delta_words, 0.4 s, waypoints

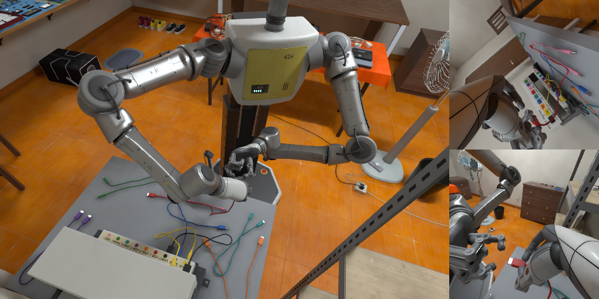R 75 758 466, 6 90 44, 98 3 -21, 3, tips 17 37 122, 19 64 123, 7 49 67, -11 47 60. L 85 756 519, -15 -1 -99, 99 -5 -15, 15, tips 16 -29 122, 18 -73 124, 7 -47 80, -11 -44 71. Base. Camera 923, 3 76 65, 100 -4 0

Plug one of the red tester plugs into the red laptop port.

R right 0 tipaway 0 close 3t501509497i501491496m500500500r500500500 L down 4 near 3 tipaway 5 cw 2 tipleft 42 close 1t500500500m500499499r500500500 B500500500
